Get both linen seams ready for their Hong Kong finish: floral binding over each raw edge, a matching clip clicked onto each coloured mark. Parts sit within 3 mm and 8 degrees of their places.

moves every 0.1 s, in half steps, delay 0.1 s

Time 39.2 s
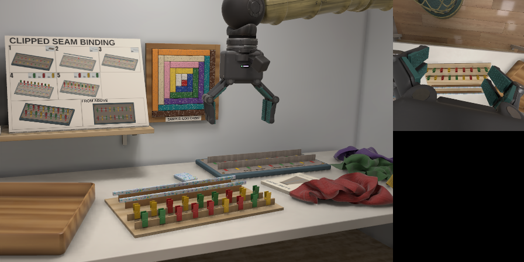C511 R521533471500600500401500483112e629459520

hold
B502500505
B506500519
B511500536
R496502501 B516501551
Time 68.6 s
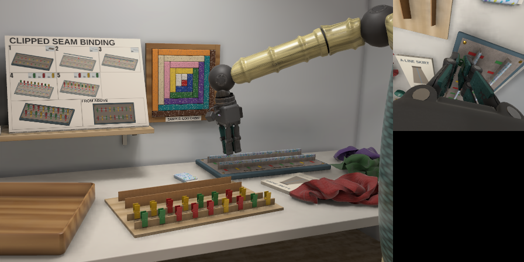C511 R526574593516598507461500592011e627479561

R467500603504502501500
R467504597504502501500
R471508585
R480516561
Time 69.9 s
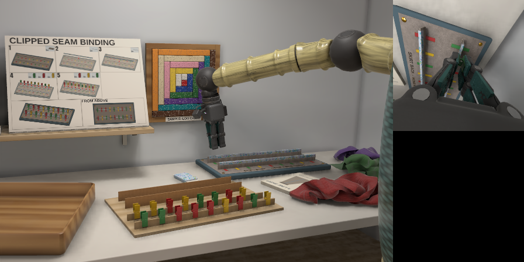C511 R517578624515599507463499593011e607496557

R498498499
hold
hold
R501510498
R501520498
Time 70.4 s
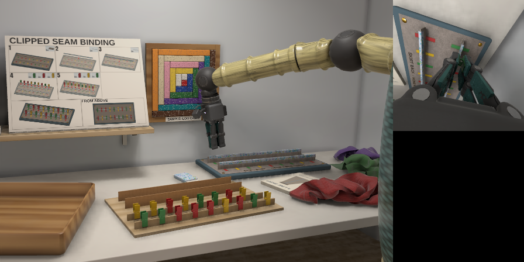C511 R516578624515599507463499593011e607496556

R501526498
R501524498
R501522498
R500518500
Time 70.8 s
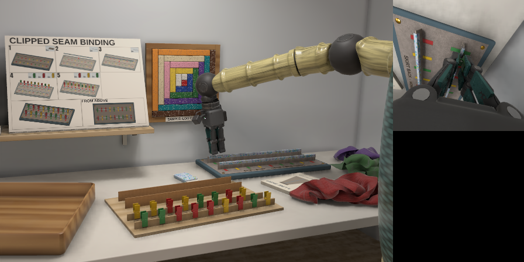C511 R517583624516599507463499593011e606499557

R500516500
R500516500
R500516500
R500518500
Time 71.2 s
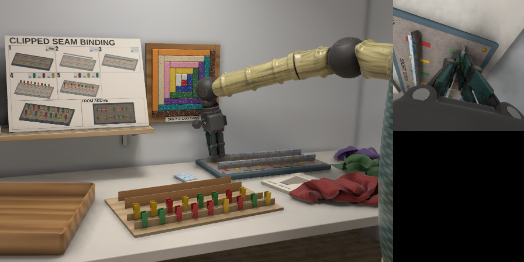C511 R517587624516599507463499593011e606501557

R500516500
R500522500
hold
hold
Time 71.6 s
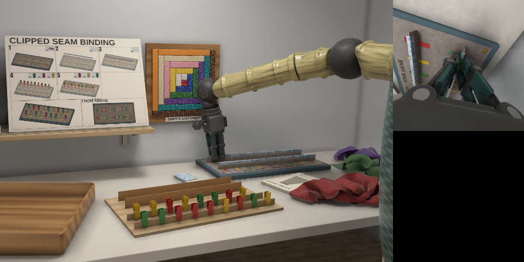C511 R517588624515599507463499593011e606502557

R500514500
R500506500
R500502500
R501500498501500498517
R501498498
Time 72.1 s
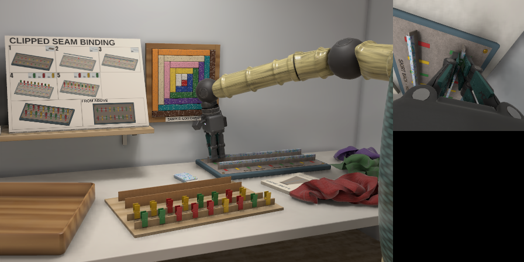C511 R517588624516598507463499593014e606502557

hold
hold
R500498500
R500488500
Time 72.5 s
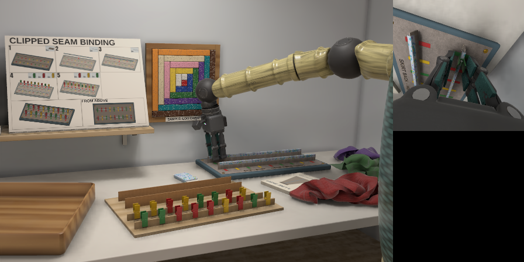C511 R517587624516598507463499593028e606501557

R500476500
R500462500
R499456496
R500460475
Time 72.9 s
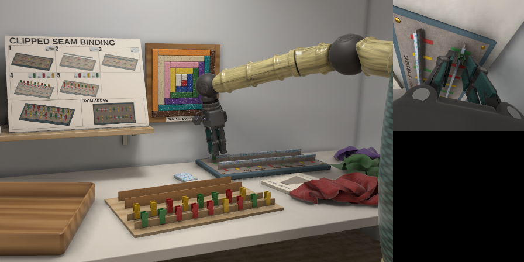C511 R517581624516598508463499593028e606499557

R502470450
R507478424499500502500
R507488405497500503500
R507496397496498505500
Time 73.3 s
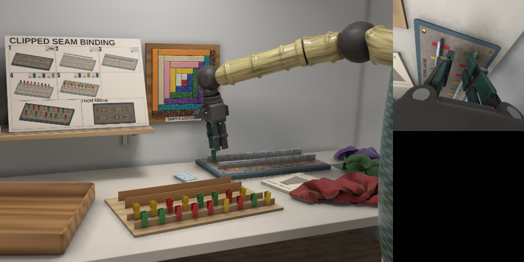C511 R517576611515599508463498593028e613490558

R506500394496496505500
R509502393496496505500
R507502393494498506500
R507502393494498506500
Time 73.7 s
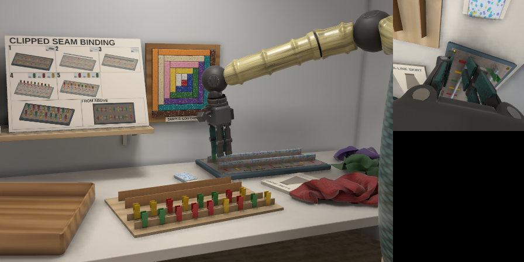C511 R519576589511599507460498592028e623482560

R506504394494496506500
R507504393496496507500
R507502393496496507500
R506502394494496506500
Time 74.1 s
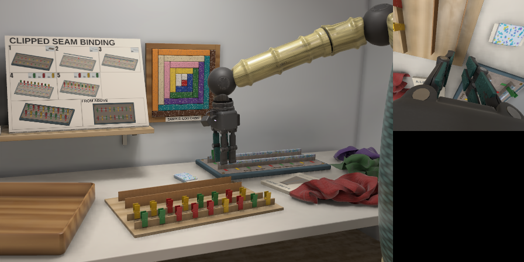C511 R520577566505600505458498591028e629478561

R506502394494498506500
R506504394496498505500
R506506394496496505500
R505512403
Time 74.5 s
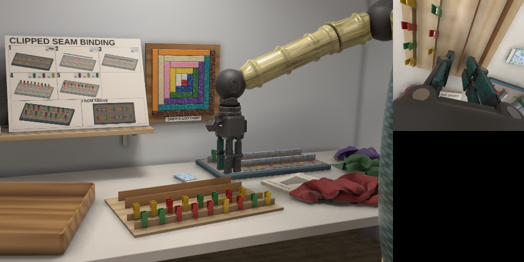C511 R522577540500600502455498589028e631474560

R505520417
R503526446
R501526473
R501516490
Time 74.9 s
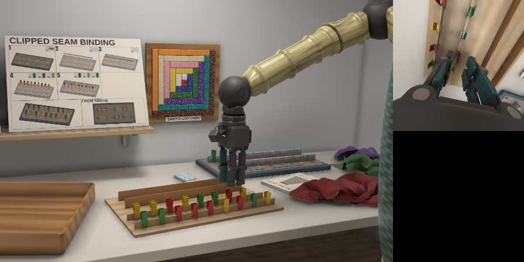C511 R523582528500600502455498589028e627473559

hold
hold
hold
hold
hold
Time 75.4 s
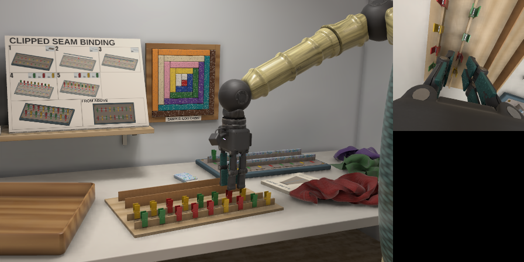C511 R523583528500600501455499589028e627474559

hold
R500500500
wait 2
R500508500499500502500
R501516498
R501526498
R500532500
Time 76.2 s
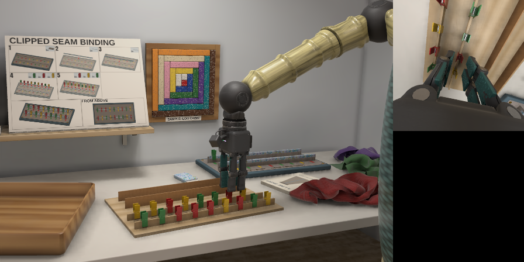C511 R523585527499600501455499589028e626476560

R500534500
R500530500
R500522500
R500512500
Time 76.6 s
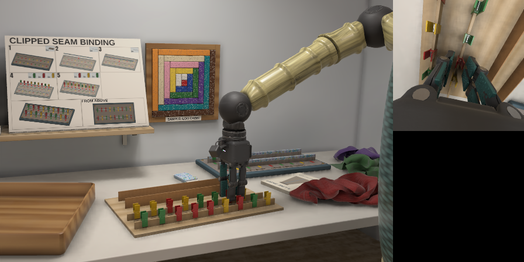C511 R523592528499600501455499589028e625480560

R500504500500500500500
hold
hold
R501500498500500500472
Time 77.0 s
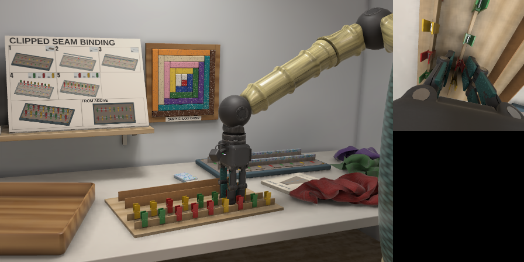C511 R523593528499600501455499589028e624480560

hold
hold
hold
R500498500
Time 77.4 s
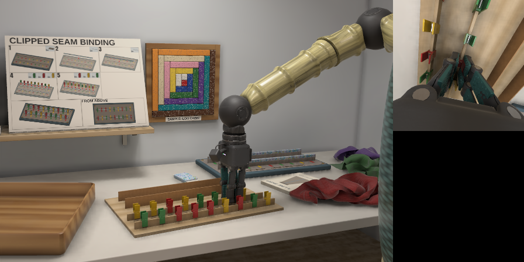C511 R523593528499600501455499589011e624480560

R500488500
R498476499
R498460499
R501448504
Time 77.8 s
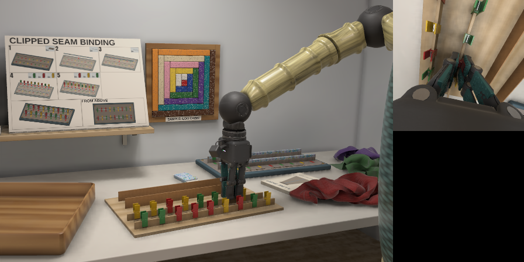C511 R523590528499600501455499589011e625479560

R502442526
R502442551
R501458578
R503476598500502500500
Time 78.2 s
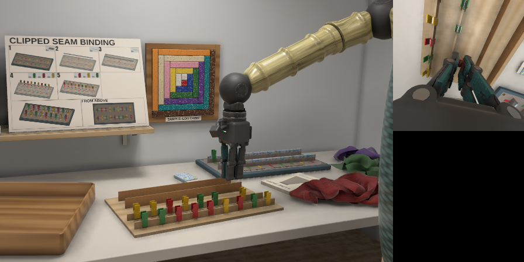C511 R523578535499600501455499589011e630473560

R502490606500504500500
R504494607
R504498607503504499500
R504498607
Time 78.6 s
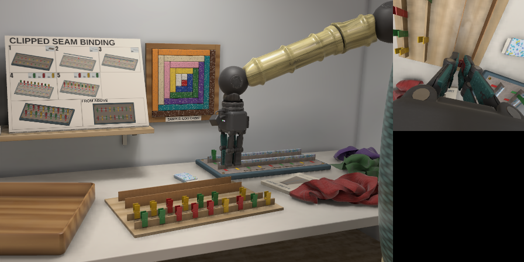C511 R524575561500600500457500590011e637476562

R502498606502504501500
R502498608
R503498609502504501500
R504500607
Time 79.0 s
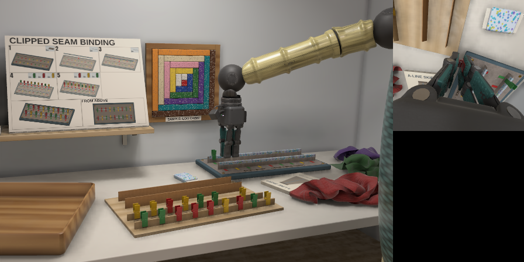C511 R525575582499600500459500591011e638480563

R502498606502504501500
R502498606
R502498606503504499500
R502500606
